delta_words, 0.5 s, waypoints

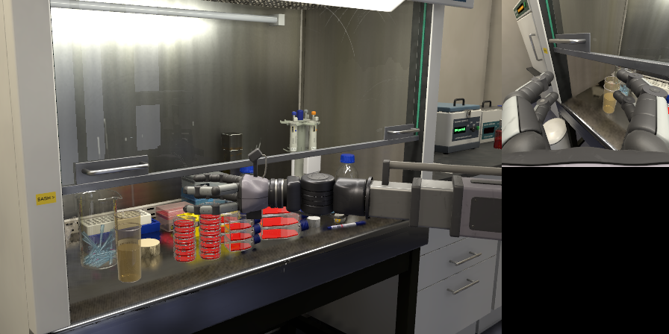R -110 260 1048, -100 2 8, 8 0 100, 92, tips 18 -54 147, 18 54 147, -18 54 147, -18 -54 147. Camera 1296, 0 19 98, 100 -1 0

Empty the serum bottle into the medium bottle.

R down 122 tipleft 1 open 1t500501500i500500500m500500500r500500500
